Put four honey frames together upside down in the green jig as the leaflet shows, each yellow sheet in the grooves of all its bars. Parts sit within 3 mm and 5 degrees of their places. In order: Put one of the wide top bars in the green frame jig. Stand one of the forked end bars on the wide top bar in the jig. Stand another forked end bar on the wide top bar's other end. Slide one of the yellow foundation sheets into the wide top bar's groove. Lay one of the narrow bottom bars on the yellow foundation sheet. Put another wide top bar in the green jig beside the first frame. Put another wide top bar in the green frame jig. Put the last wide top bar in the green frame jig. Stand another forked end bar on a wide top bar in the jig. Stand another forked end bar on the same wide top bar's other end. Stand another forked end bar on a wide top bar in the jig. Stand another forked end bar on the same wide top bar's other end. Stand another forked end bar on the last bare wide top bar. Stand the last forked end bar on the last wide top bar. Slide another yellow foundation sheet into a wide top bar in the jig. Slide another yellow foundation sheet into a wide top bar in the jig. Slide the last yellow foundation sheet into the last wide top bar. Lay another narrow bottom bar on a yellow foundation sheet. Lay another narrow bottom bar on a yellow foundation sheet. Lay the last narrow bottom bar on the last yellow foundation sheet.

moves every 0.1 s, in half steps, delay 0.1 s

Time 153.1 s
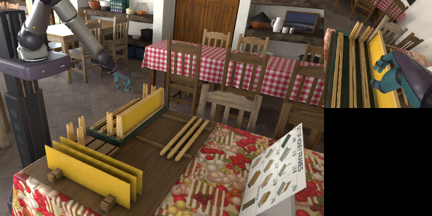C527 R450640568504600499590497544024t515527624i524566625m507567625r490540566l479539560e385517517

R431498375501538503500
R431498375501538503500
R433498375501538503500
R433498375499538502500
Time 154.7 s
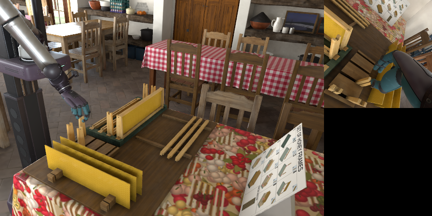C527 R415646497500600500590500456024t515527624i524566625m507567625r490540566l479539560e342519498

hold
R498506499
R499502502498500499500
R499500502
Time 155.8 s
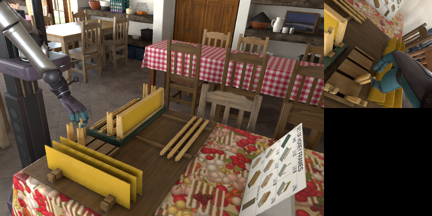C527 R414650495500600500588500452024t515527624i524566625m507567625r490540566l479539560e343523495

R501512504m500499500
R501528504
R499542504t500505499i500497499m499497499l500500499
R497548501t500502500i500497500m500498500l500501500
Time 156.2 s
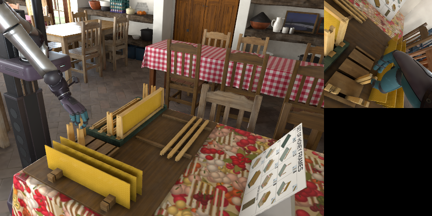C527 R414653496500600500588500452023t515528624i524566625m507566625r490540566l479539560e343525494

R497548501t500504499m500498499l500500499
R499544502t500502501i500497501m500496501l500500501
R499532502t499503500i500495500
R499518502t499503501i500494500m500496501
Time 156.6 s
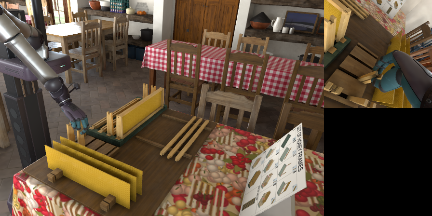C527 R414661496500600500588500452014t515532624i524561626m506561626r490540566l478539560e344535489

R497508501t500504500i500494500m500494500
R497504501t500504500i500494500m500494499
Rt500505500i500494500m500494500
R499496502t500504499i499497499m500498499
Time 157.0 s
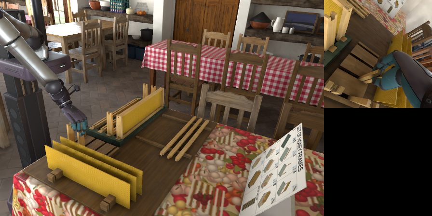C527 R414662496500600500588500452007t515534625i524556626m506556626r490540566l478539560e344536488

R499484502t501512496i498496498m500496498r500500498l501500498
R499472502t502518493i498493496m499494496r500500497l501500497
R499458502t502518493i498492496m499492496r500500497
R497450501t502518493i498490496m499491495r500500497l501500497e491450527
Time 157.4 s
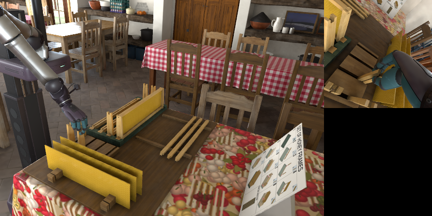C527 R414659495500600500588500452005t515536624i524556625m506556626r490540563l479539557e344532490

R499448502t502518494m499491496r500500497e491450529
R499454502r500500497l500500498e491456527
R499470502r500500497l500500498e496470518
Re499484510
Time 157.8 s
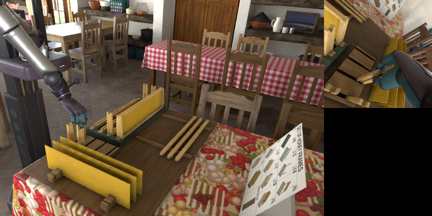C527 R414652495500600500588500452005t514536624i524556625m506555626r490540560l479539555e343526493

Rr500501498l500501498
hold
hold
R502494507500508500500r500501498l500501499
R505492512500516500500
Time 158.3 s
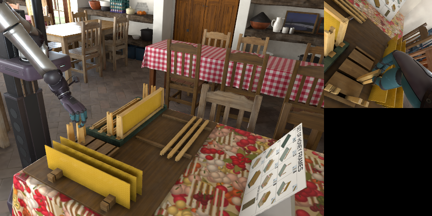C527 R414651496500600500587500452005t514536624i524556625m505556626r490541557l478541552e343524495

R510486522500528500500
R513484532500536500500r499502499l500501499
R515480537498544499500
R516480541498548499500
